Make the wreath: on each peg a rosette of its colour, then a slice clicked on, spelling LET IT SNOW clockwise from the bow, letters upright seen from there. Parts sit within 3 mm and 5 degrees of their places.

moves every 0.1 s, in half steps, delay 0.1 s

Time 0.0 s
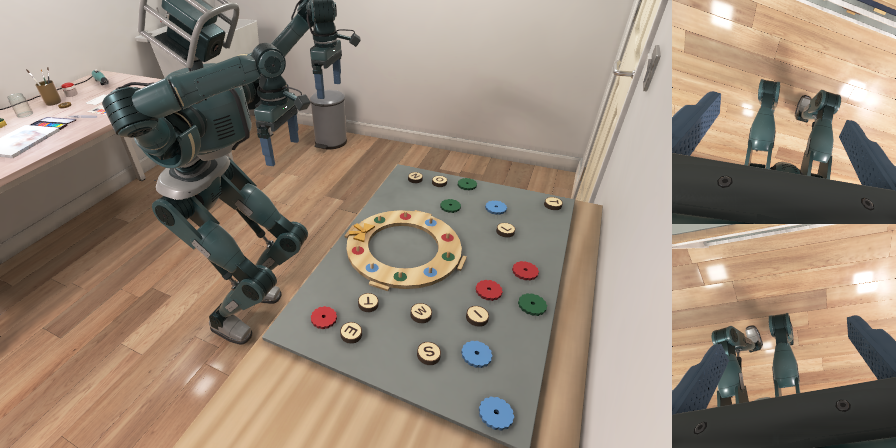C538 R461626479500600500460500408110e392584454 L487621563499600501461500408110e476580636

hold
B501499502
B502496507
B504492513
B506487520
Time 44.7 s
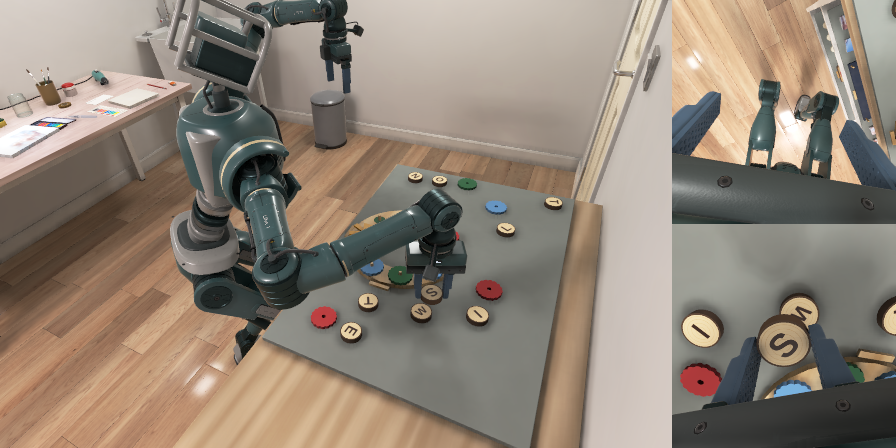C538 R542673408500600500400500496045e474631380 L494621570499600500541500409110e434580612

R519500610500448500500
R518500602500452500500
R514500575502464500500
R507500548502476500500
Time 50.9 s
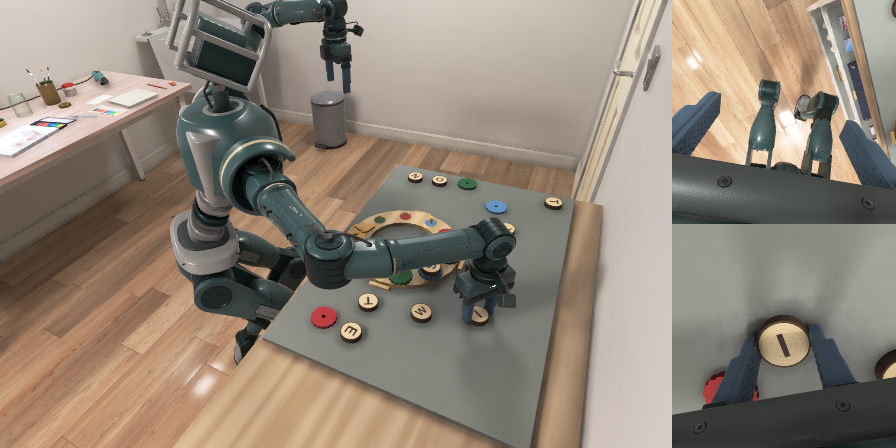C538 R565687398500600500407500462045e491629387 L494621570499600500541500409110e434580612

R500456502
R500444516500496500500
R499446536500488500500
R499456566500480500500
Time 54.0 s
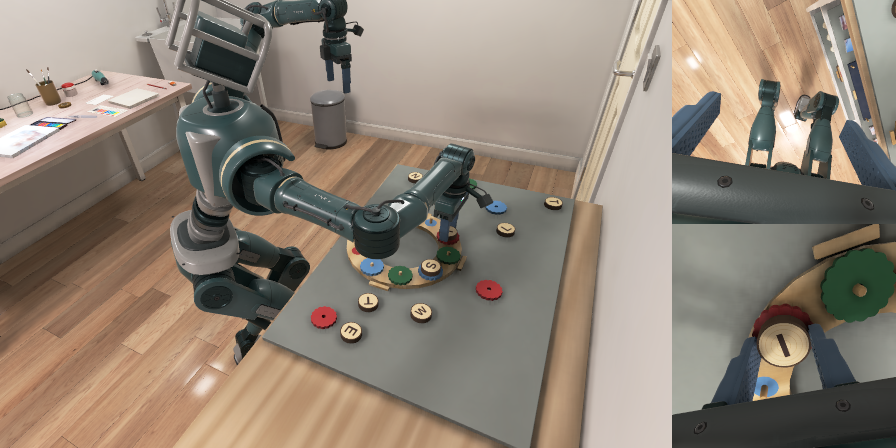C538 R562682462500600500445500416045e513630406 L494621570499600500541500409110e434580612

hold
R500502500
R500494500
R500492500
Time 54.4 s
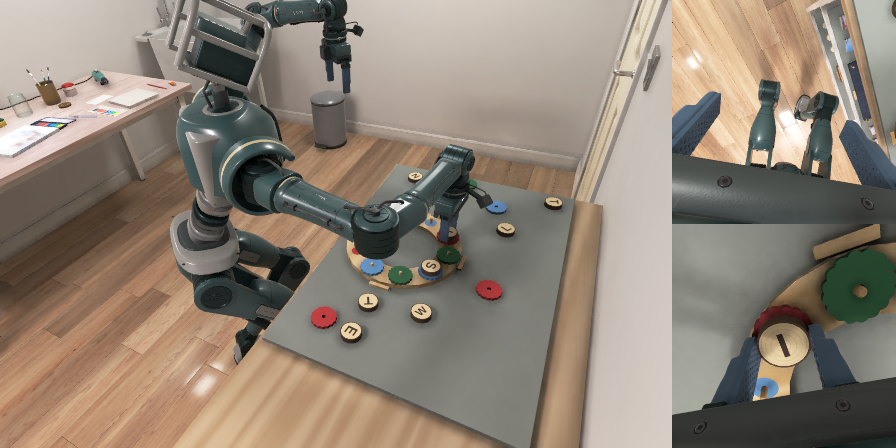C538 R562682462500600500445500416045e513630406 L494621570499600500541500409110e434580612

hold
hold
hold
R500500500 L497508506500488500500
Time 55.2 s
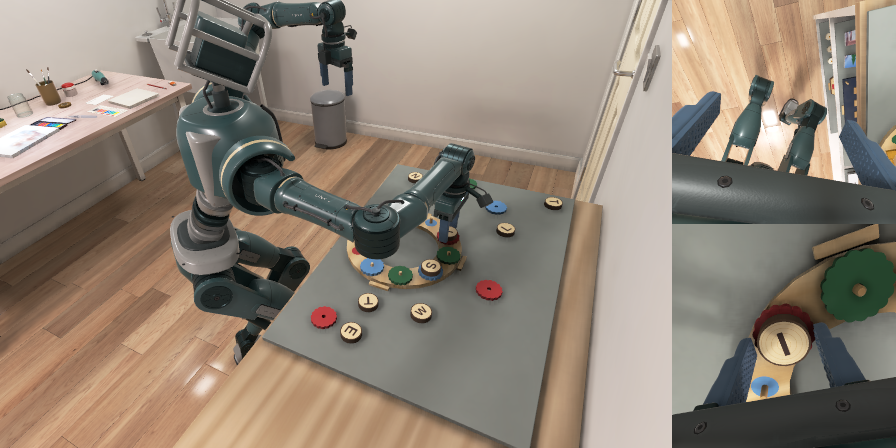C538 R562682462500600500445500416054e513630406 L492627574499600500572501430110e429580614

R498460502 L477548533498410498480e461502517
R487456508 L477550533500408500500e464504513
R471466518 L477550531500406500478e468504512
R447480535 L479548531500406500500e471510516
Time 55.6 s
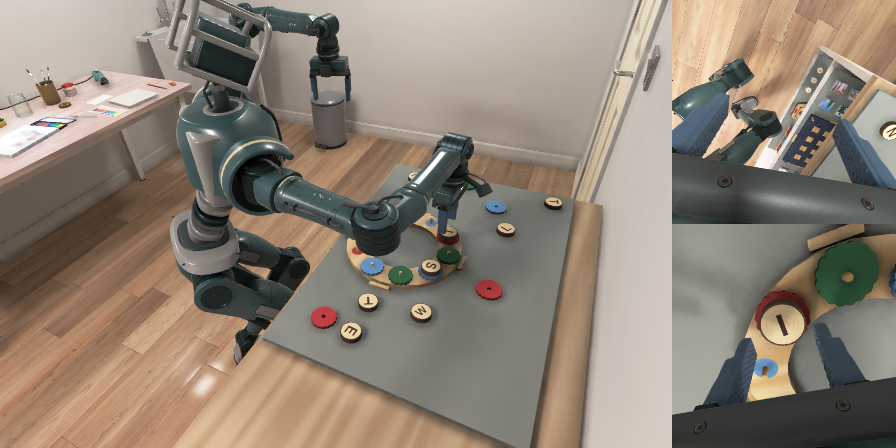C538 R560674464500600500445500416054e513628406 L487638581500600500600500492087e421581618

R424486550 L479548533500408500490e476526527
R411468558 L477550533500408500500e479540533
R408444562 L477550533498408500494e476536529
R409434560 L479546531498410500500e478538527
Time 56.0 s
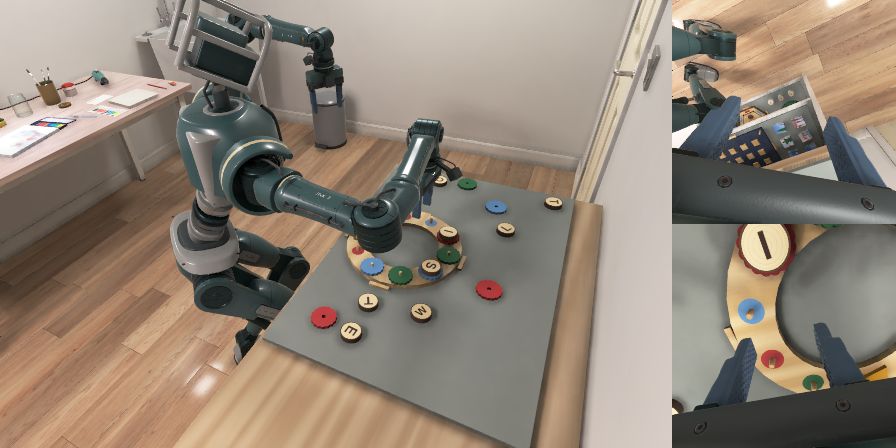C538 R542666476501600500445500416054e514625408 L482648588500600500582500558071e416588624

R416438555 L482542530500416500500e482546528
R438454542 L485534522500436500500e485536520
R460470527500500502500 L490522515500460500500e490518511
R480486513 L495508505502480500500
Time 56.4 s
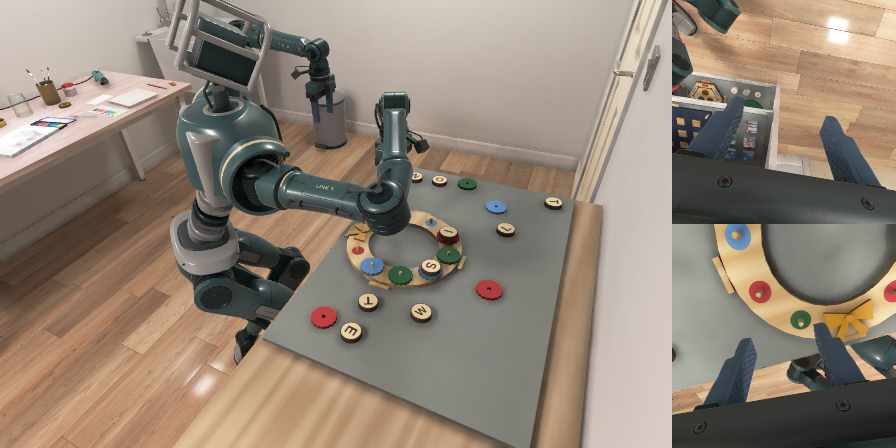C538 R528656485500600500445500417054e518621414 L479655593500600500546500589071e413595628

R495496505 L500502502500494500497
L500500500500500500497
hold
hold
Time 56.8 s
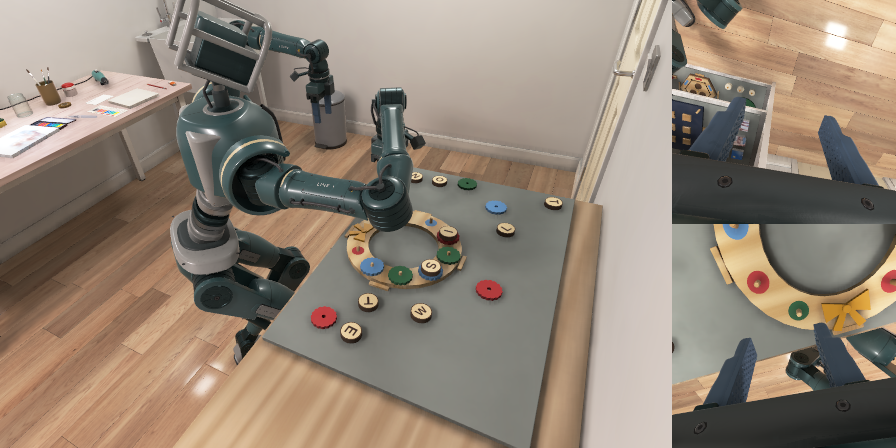C538 R527656486500600500445500416054e518621414 L479656593500600500543500590068e412595628

hold
B500501499
B500501494
B500502488
B500504482
B500505476
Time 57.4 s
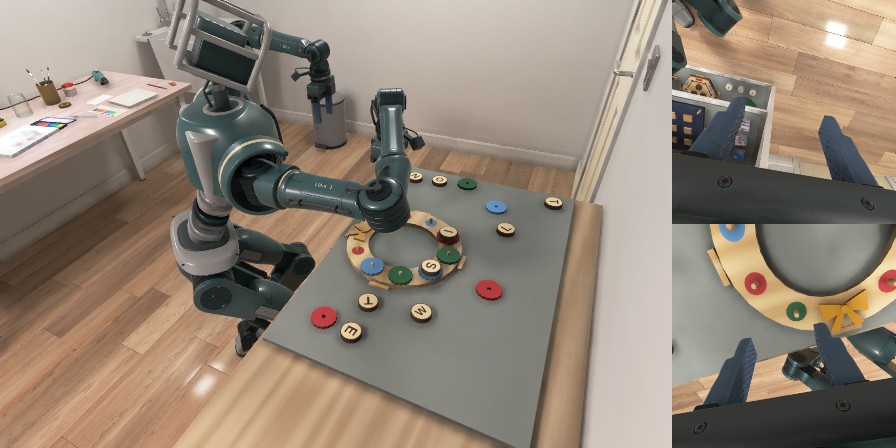C538 R527656484500600500443500418054e515621412 L481656592500600500546500589068e416595629

B501506470
B501507464
R500500500 B501508458
B500509453
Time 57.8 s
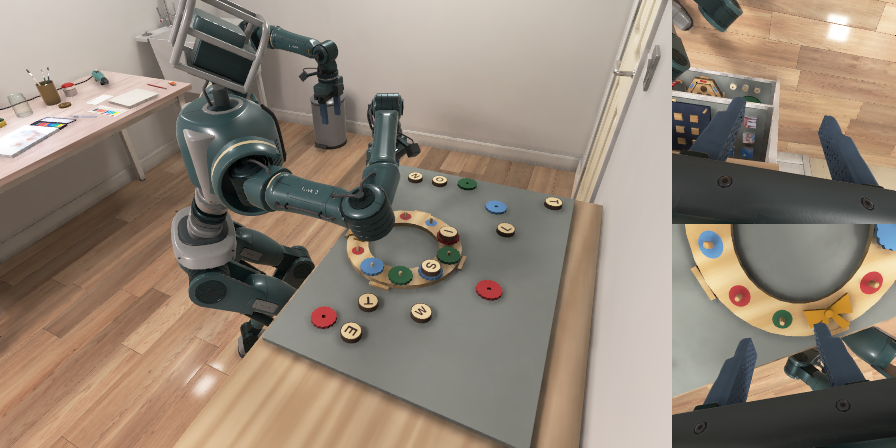C538 R524656476500600500435500424054e504621405 L489656588500600500554500584068e429595632

B501511448
B501512443
B501512439
B501513435
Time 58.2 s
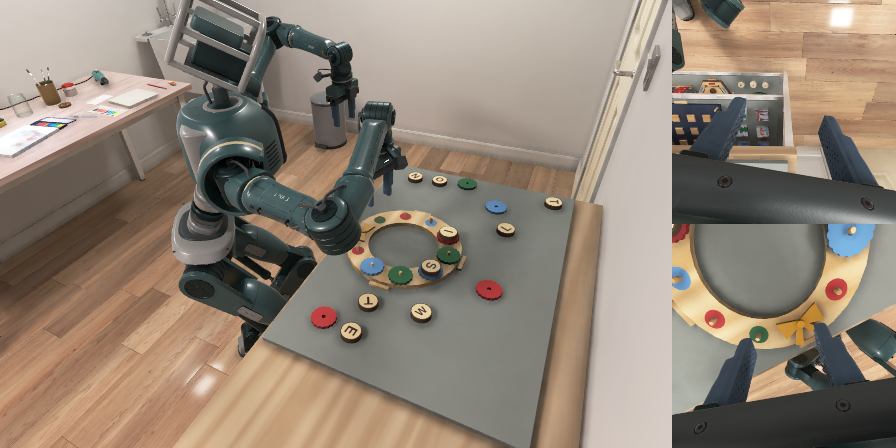C538 R516656464500600500424500435054e485621396 L500656580500600500567500574068e449595632

B502514431
B502515427
B502515424
B501515422
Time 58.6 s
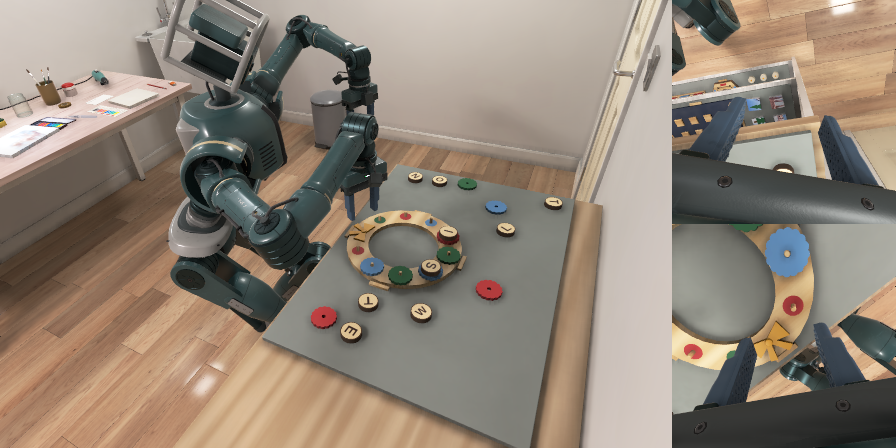C538 R505656450500600500412500453054e459621390 L514656567500600500581500558068e475595628

B502516419
B502517417
B502517416
B502517415
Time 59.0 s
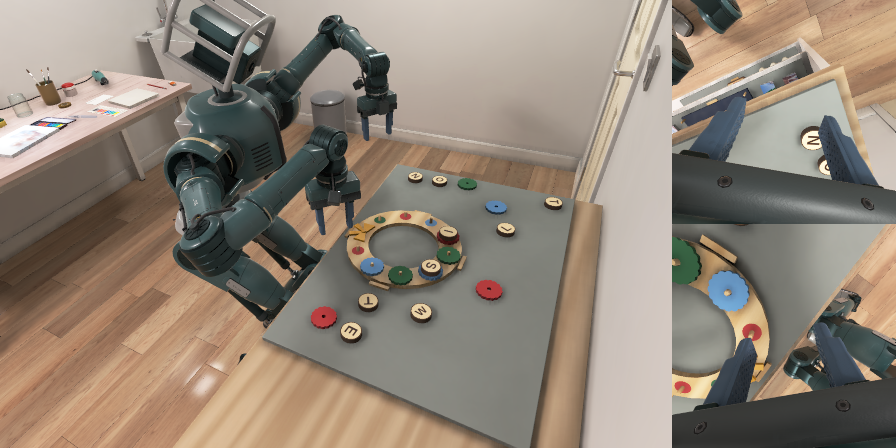C538 R487656437500600500403500476054e428621390 L525656548500600500593500537068e503595617

B502517415
B502517414
B502516415
B502516417
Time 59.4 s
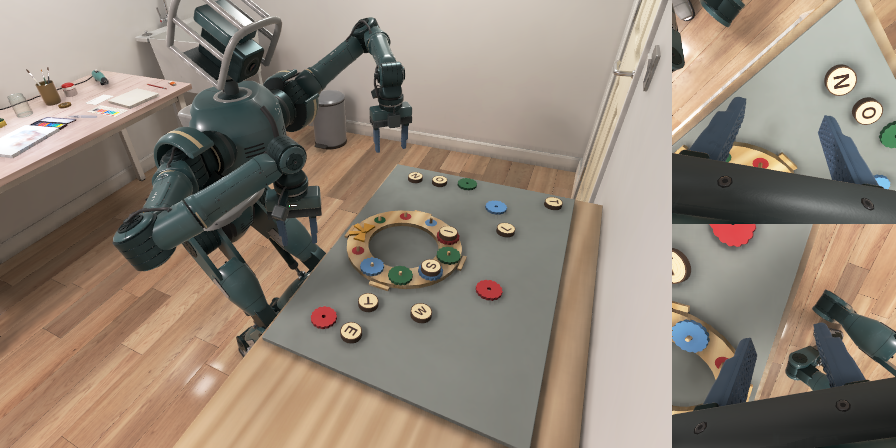C538 R467656428500600500400500502054e398621398 L531656526500600500599500512068e528595598

B502517417
B502517419
B502516422
B502515425
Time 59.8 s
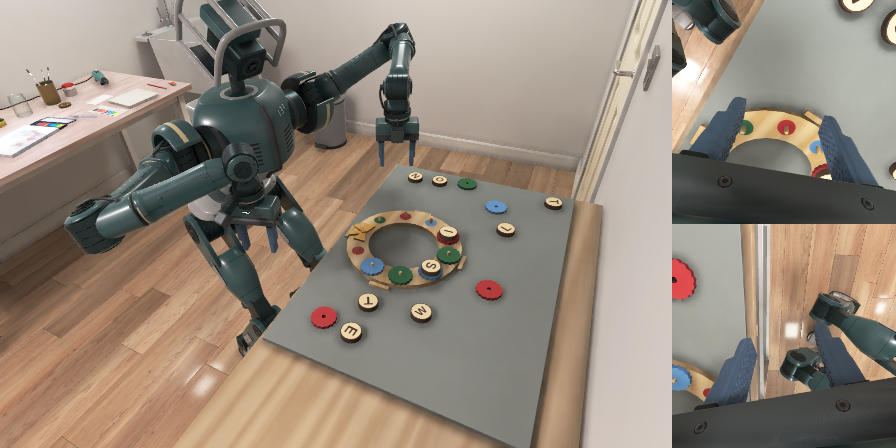C538 R445656425500600500404500526054e371621413 L532656504500600500599500487068e547595575

B502514427
B501513431
B501513435
B501512440
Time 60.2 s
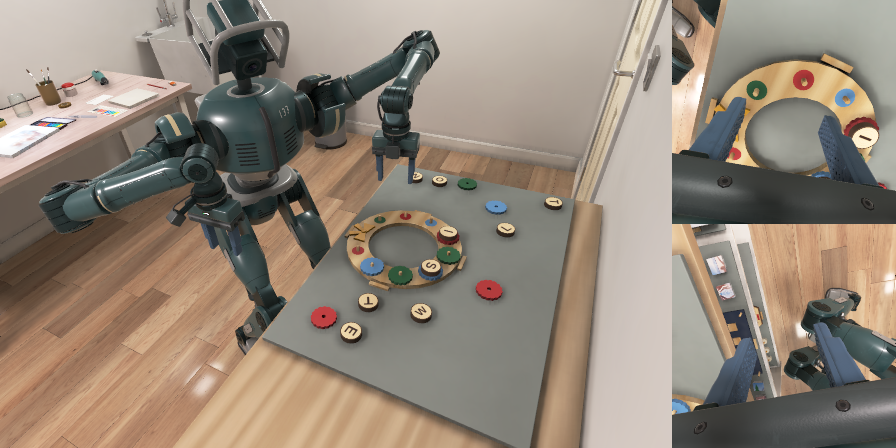C538 R426656427500600500411500547054e352621431 L528656485500600500594500466068e558595552

B501511443
B501510448
B501510453
B501508460
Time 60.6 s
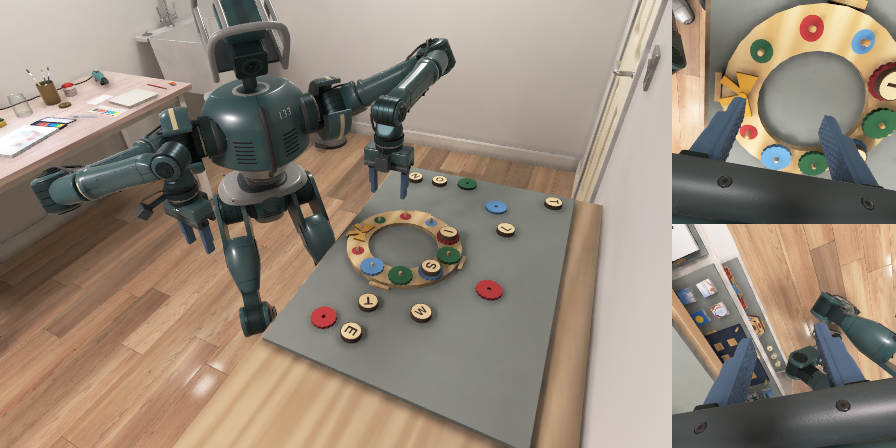C538 R412656431500600500420500561054e340621446 L523656472500600500587500451068e563595534

B500507465
B500506471
B500505476
B501503483
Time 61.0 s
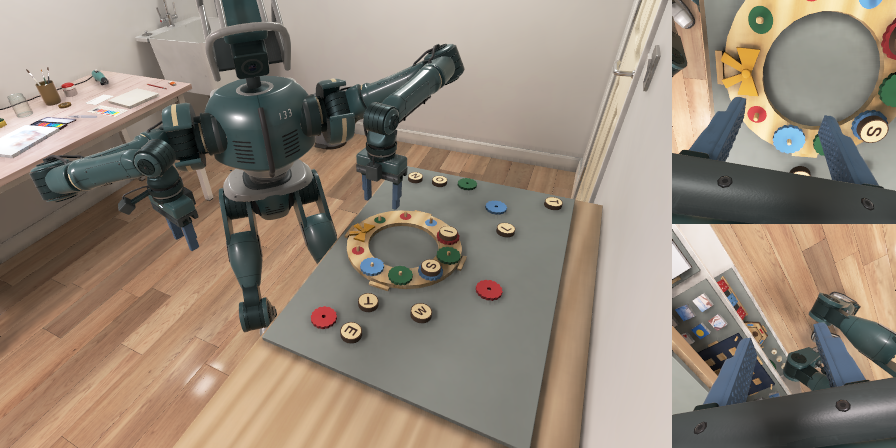C538 R404656435500600500427500568054e335621456 L518656464500600500581500442068e564595523

B500502489
B500501495
hold
hold
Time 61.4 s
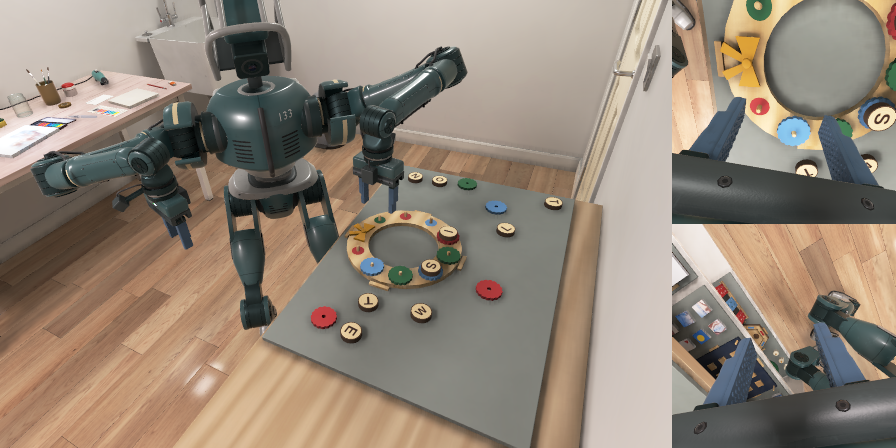C538 R402656436500600500429500570054e334621459 L517656462500600500580500440068e564595520

hold
hold
L497508481500500500497
L492520458500500500494
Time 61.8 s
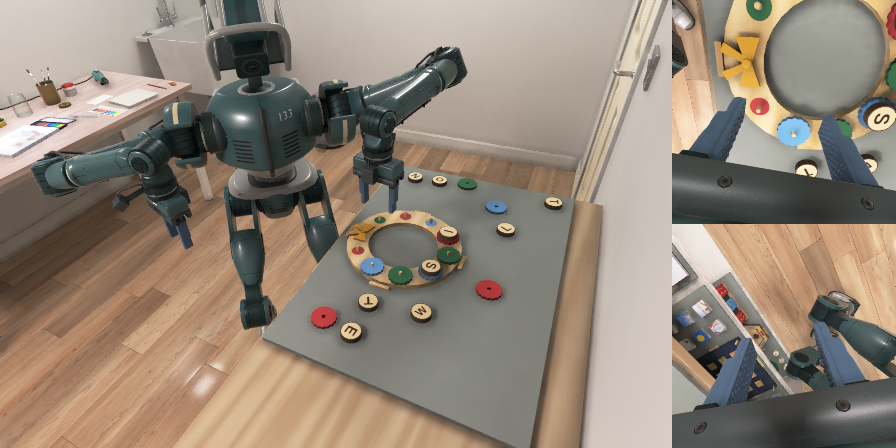C538 R402656436500600500429500570054e334621458 L517656460500600500580500440065e564595519

L486536425
L480550396500502500497
L477560380e442512393
L475562373e434522392
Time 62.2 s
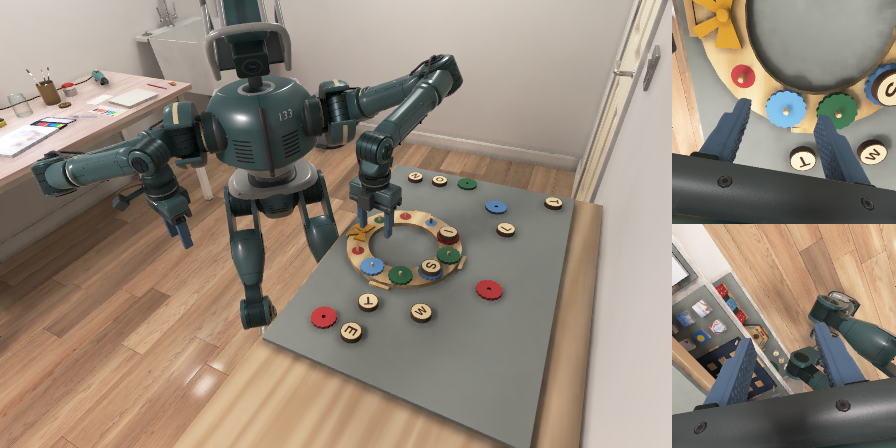C538 R402656436500600500429500570054e334621458 L513666440500600501579500439059e555596500

L477560376
L478554384
L484542413498502500500
L489528446498502498497
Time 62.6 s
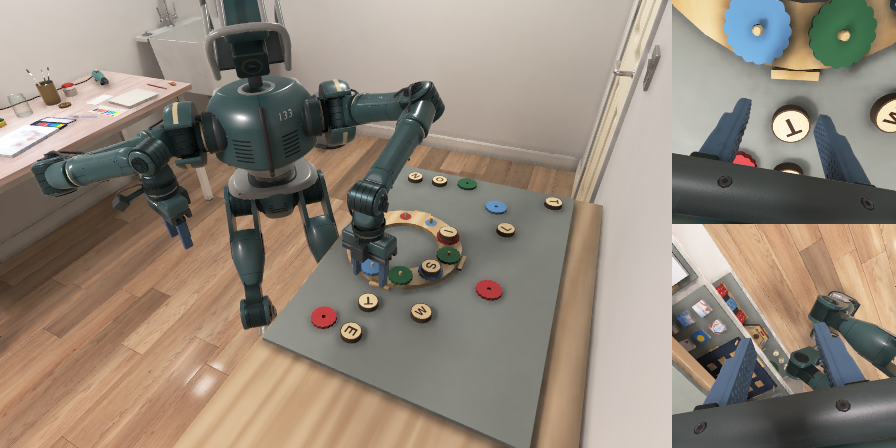C538 R402656436500600500429500570054e334620458 L508678417500600501579501439059e541604481

L496512473498500500500
hold
hold
L500500500
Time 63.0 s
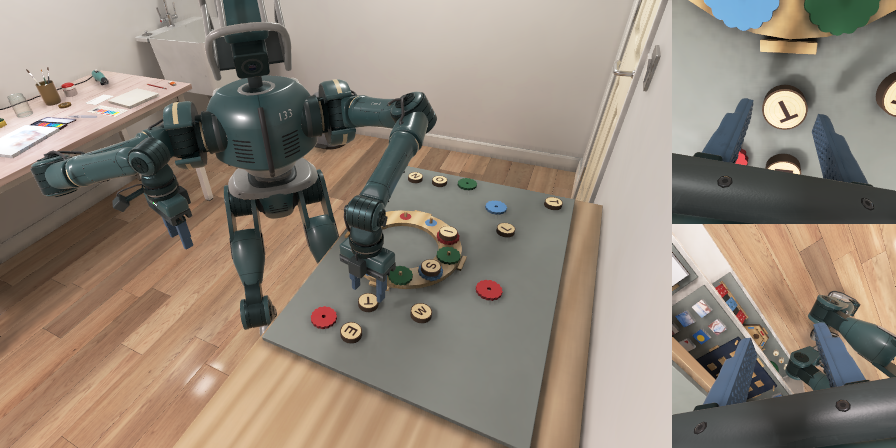C538 R402656436500600500429500570054e334620458 L507679413500600500579500439056e539606479

hold
hold
L499510496
L497522492
L499530494
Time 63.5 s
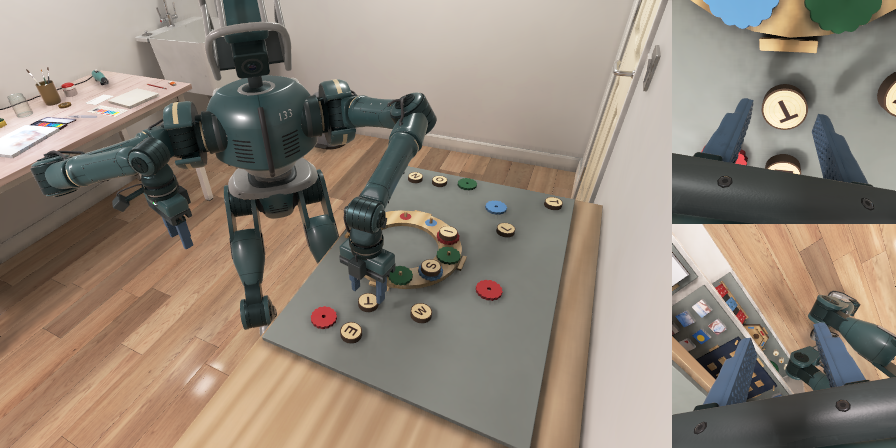C538 R402656436500600500429500570054e334620458 L507681412500600500579500439056e538608478

L500530498
L500522500
L500514500
hold
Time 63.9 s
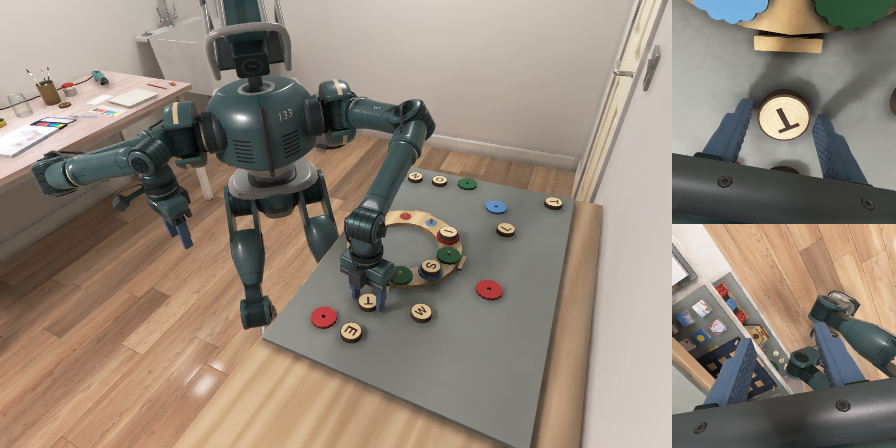C538 R402656436500600500429500570054e334620458 L507686412500600500579500439056e538610477

hold
L500500500500500500481
hold
hold
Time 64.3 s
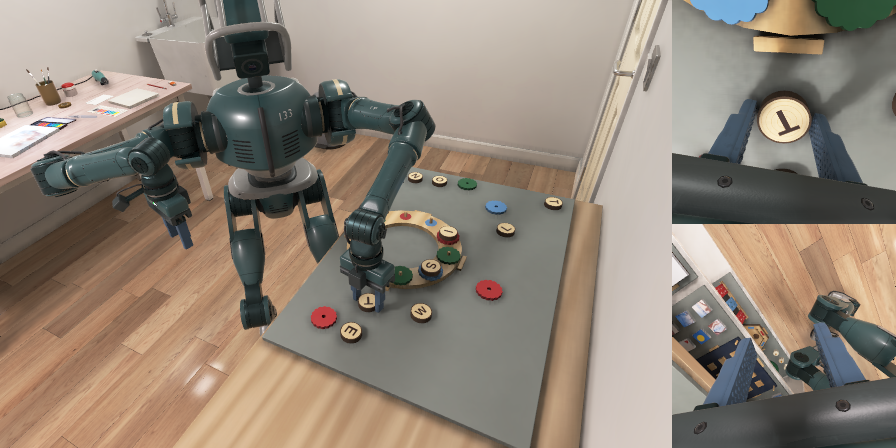C538 R402656436500600500429500570054e334620458 L507687412500600500579500439046e538610477

hold
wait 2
L500478500
L502456502500498500500
L515444510500490500500
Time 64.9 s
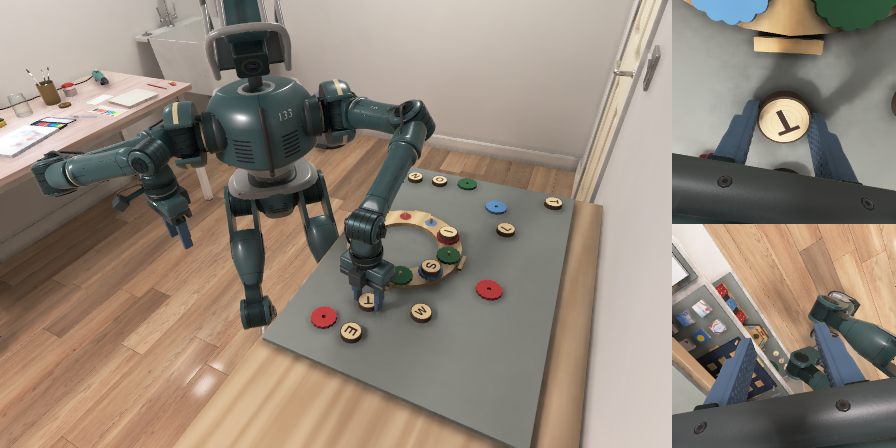C538 R402656436500600500429500570054e334620458 L507684412500600500579500439045e538608478

L531444521500480500500
L559456539500464500500e542464546
L585470554500450500500e558468565
L600486565502440500500e572494575
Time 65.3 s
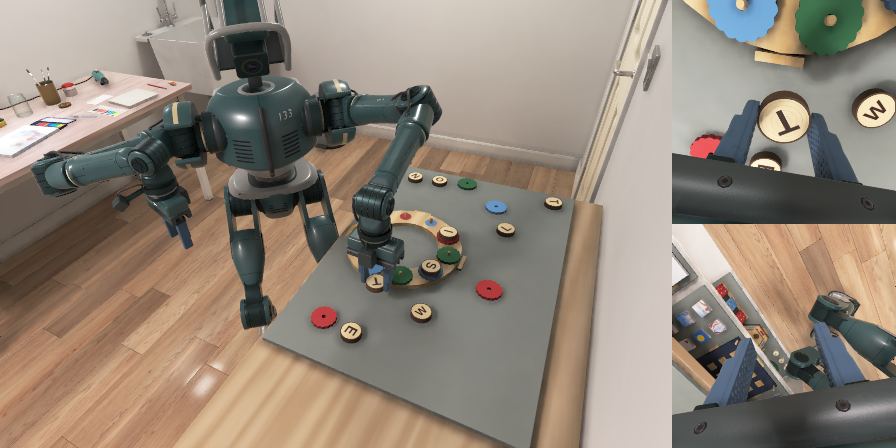C538 R402656436500600500429500570054e334621458 L516673418500600499590500456045e547601488

L603496569502436500500e576514579
L603500569500436500500e573524583
L604500567500436500500e561522583
L602500565502438500500e551526580
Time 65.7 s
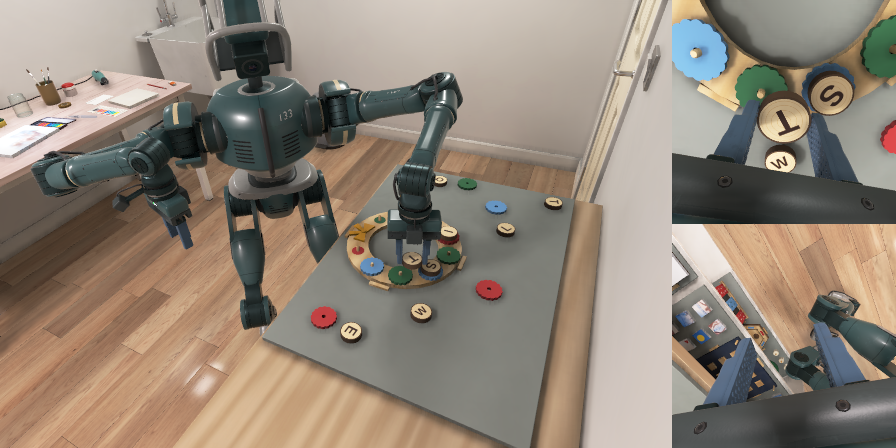C538 R402656436500600500429500570054e334621459 L539672433500600500600500502045e563605506

L592502561502444498500e542530575
L570502546500458498500
L544500528500472500500
L520498513
